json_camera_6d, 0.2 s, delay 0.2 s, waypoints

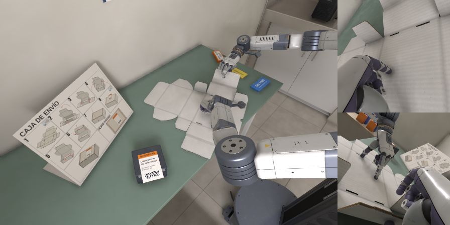R 311 -189 1086, -30 85 43, -57 20 -80, 29, tips 16 16 107, 16 77 108, 6 44 74, -10 40 66, -21 39 59. L 209 17 991, 0 64 76, 8 76 -64, 75, tips 14 16 121, 15 -104 124, 6 -44 74, -10 -40 66, -21 -39 60. Base. Camera 764, 0 -66 -75
{"right": {"position": [0.311, -0.189, 1.086], "rotation": [0.765, 0.482, -0.427, -0.570, 0.199, -0.798], "gripper": 0.029, "thumb": [0.016, 0.016, 0.107], "index": [0.016, 0.077, 0.108], "middle": [0.006, 0.044, 0.074], "ring": [-0.010, 0.040, 0.066], "little": [-0.021, 0.039, 0.059]}, "left": {"position": [0.209, 0.017, 0.991], "rotation": [0.996, -0.064, 0.054, 0.084, 0.762, -0.643], "gripper": 0.075, "thumb": [0.014, 0.016, 0.121], "index": [0.015, -0.104, 0.124], "middle": [0.006, -0.044, 0.074], "ring": [-0.010, -0.040, 0.066], "little": [-0.021, -0.039, 0.060]}, "base": [0.000, 0.000, 0.000]}

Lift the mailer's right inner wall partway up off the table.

{"right": {"position": [0.296, -0.197, 1.048], "rotation": [0.763, 0.484, -0.429, -0.574, 0.201, -0.794], "gripper": 0.029, "thumb": [0.016, 0.017, 0.107], "index": [0.016, 0.077, 0.108], "middle": [0.006, 0.043, 0.075], "ring": [-0.010, 0.040, 0.066], "little": [-0.021, 0.039, 0.059]}, "left": {"position": [0.209, 0.032, 1.002], "rotation": [0.996, -0.074, 0.052, 0.090, 0.756, -0.649], "gripper": 0.060, "thumb": [0.019, 0.005, 0.124], "index": [0.016, -0.092, 0.127], "middle": [0.006, -0.044, 0.074], "ring": [-0.010, -0.040, 0.067], "little": [-0.021, -0.039, 0.060]}, "base": [0.000, 0.000, 0.000]}
